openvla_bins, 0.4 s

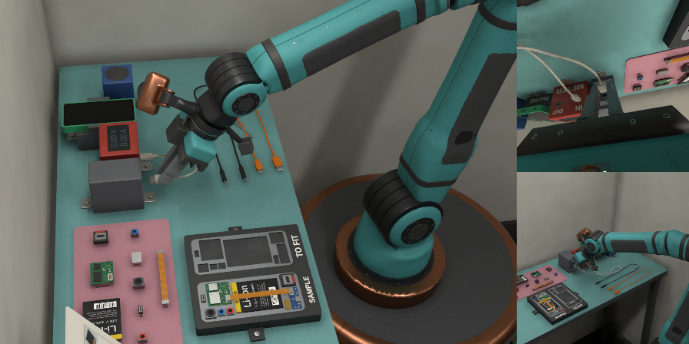R -166 3 1298, -58 65 50, 18 70 -69, 15. Camera 1806, 5 -71 -70

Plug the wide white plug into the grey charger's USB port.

122 128 128 128 129 129 0
